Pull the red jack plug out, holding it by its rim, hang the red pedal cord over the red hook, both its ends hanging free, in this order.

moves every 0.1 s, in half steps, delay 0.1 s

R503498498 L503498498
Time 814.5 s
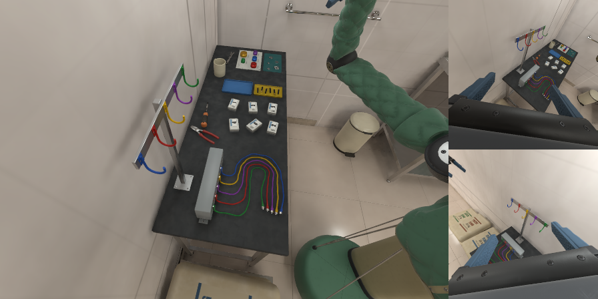C555 R549543395421544457440462570110e632629463 L503572240466552578592500540110e578644146

R501504493499502498500
R498518488500504496494
R494536478499508494500
R489552469500512491495
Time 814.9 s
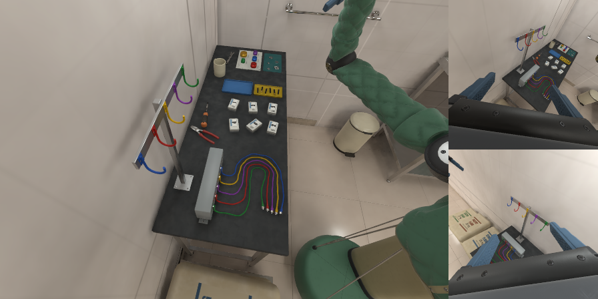C555 R547548393421545459441464573104e630631463 L503572240466552578592500540110e578644146

R483570461498516488500
R479584455497518483494
R477594451496520481500
R477594451496522481494
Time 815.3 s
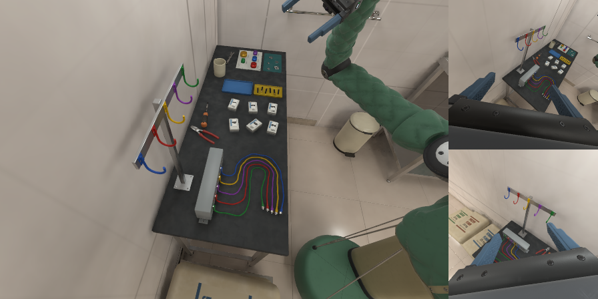C555 R542565384422554468448472581093e628636462 L503572240466552578592499540110e578644146

R479596450496522481500
R479596450496520481494
R478596453496520481500
R478594453496520481494e528446514
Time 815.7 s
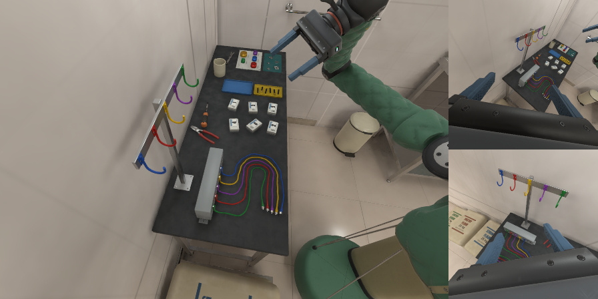C555 R537584375425562477456480588081e630637462 L503572240466552578592500540110e578644146

R481590458497520483500e514454508
R486572467498516488500e472508491
R487564468498514488500e445538480
R481572467497514486495e433546471
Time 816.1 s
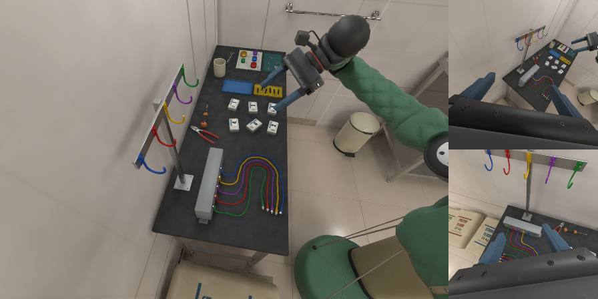C555 R533602367430570485467486593075e631630463 L504572240466552578591500540110e578644146

R479584463497518483500e426558466
R479594459497520483494e418574457
R477598455497520483500
R475598456496520481494
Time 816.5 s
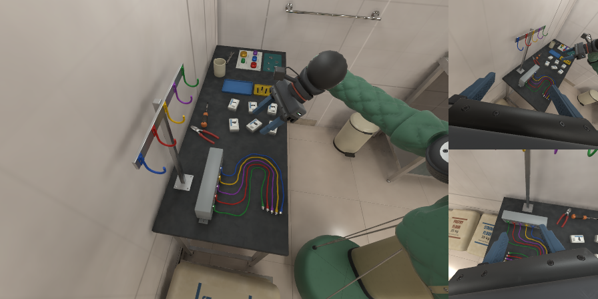C555 R526624358439579494480493598064e615644455 L503572240466552578592499540110e577644146

R476598458496522481500
R477600460496522481494
R478596464496522481500e458536466
R476600465496522481494e461532467
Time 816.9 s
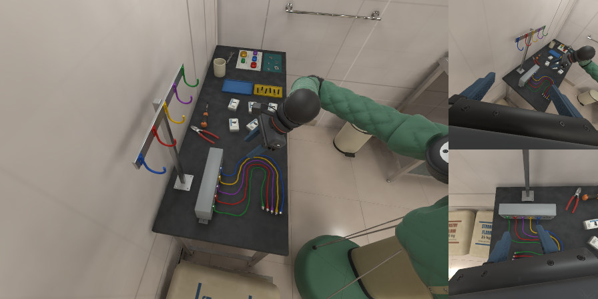C555 R521646350450587500495497600052e604655447 L503572240466552578592499540110e578644146

R474598466497522483500e459546461
R472600467496520481495e457554453
R471602468496520481500e462532462
R473600472497516486500e473528469
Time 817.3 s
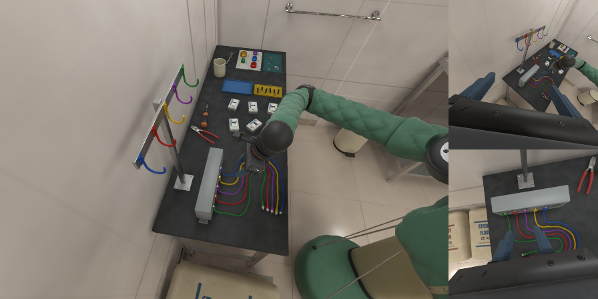C555 R514668343463593505511499599041e597662440 L503572240466552578591499540110e577644146

R471598473498510492500e481540470
R473592476499504498496
R472580479
R477568483
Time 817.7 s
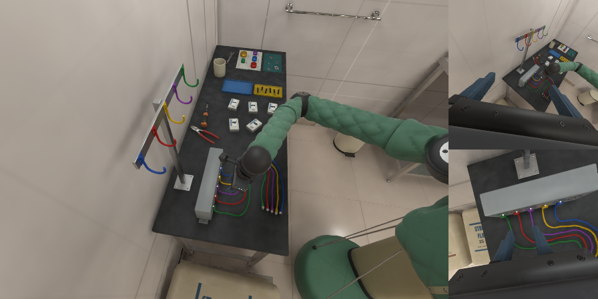C555 R507689338467594506516500599037e595670436 L503572240466552578591500540110e577644146

R480558486
R487544489
R491532492
R494518494
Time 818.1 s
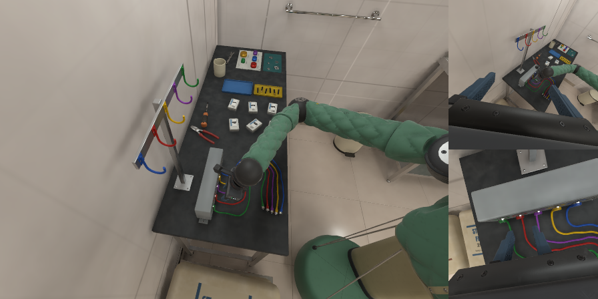C555 R504699336466594505515500599037e595674433 L503572240466552578591499540110e577644146

hold
hold
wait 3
R503494498
R505492497
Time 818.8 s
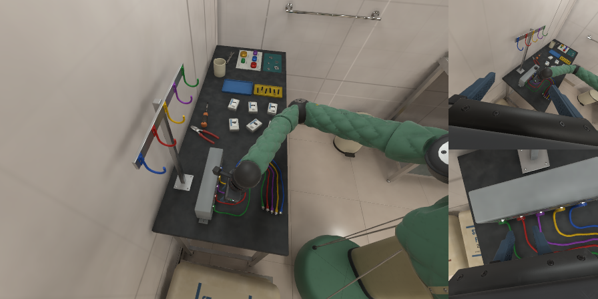C555 R503700336466594505515500599037e595675433 L503572240466552578592499540110e577644146

hold
hold
hold
R488516500
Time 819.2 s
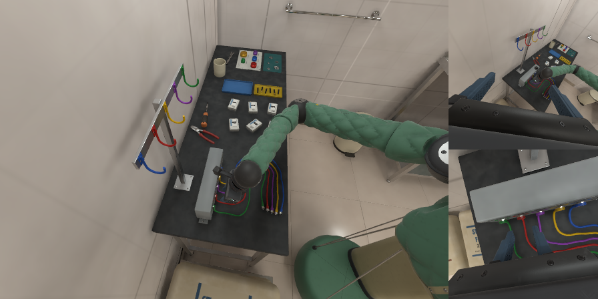C555 R503700336466594505515500599037e595675433 L503572240466552578592499540110e577644146

R476534502
R474536503
R480528505
R486520503
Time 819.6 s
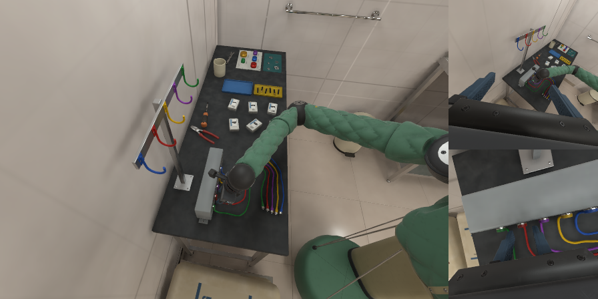C555 R498707337466594505515500599037e594677431 L503572240466552578592499540110e577644146

R491512500
R496504500
hold
hold
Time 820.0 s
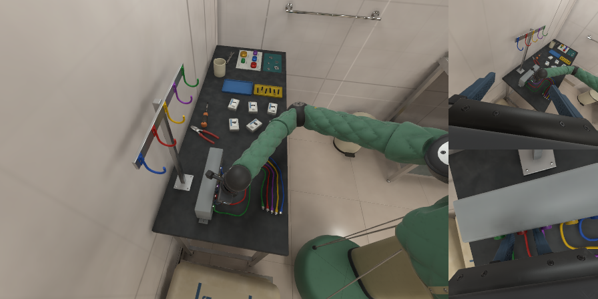C555 R497710337466594505515500599037e594678431 L503572240466552578592500540110e577644146

R502498499500500500463
hold
hold
hold
R502496499
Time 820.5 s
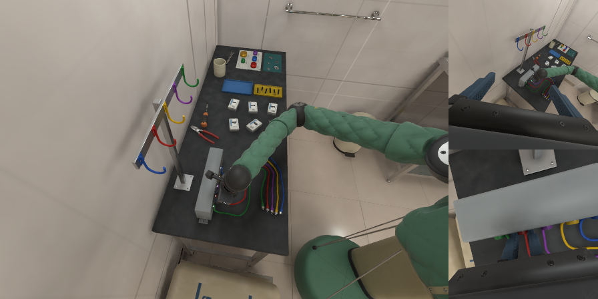C555 R496710337466594505515500599019e594678431 L503572240466552578591499540110e577644146

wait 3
R509496500
R517496497
R532496496
R544496493
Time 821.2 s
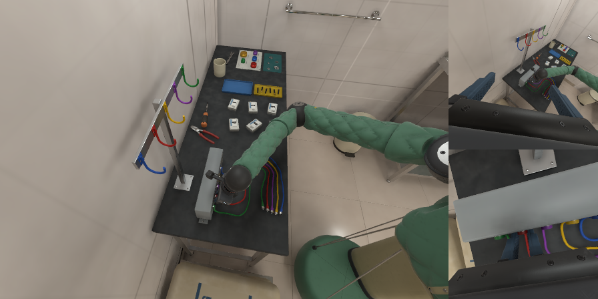C555 R497710337466594505516500599018e595678432 L503572240466552578591499540110e577643146

R549496493
R543496494
R525496495
hold
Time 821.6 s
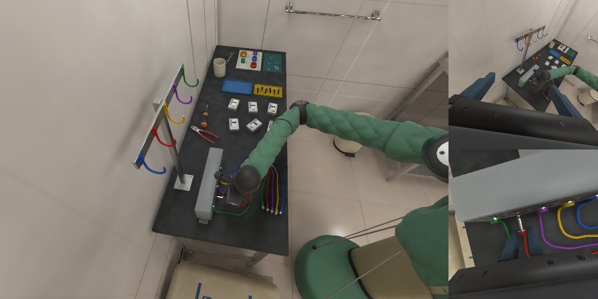C555 R505709336466594505515500599018e598678434 L504571240466552578592500540110e578643146

hold
R502498499
hold
hold
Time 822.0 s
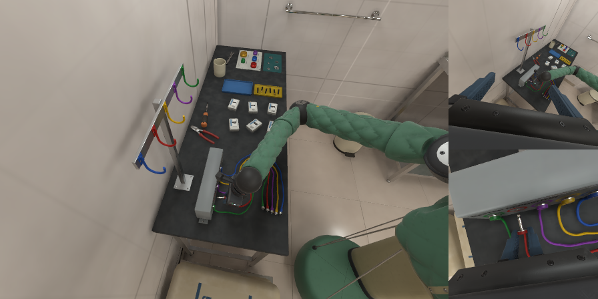C555 R506710336466594505515500599018e598678434 L503572240466552578592499540110e577644146

hold
hold
hold
hold
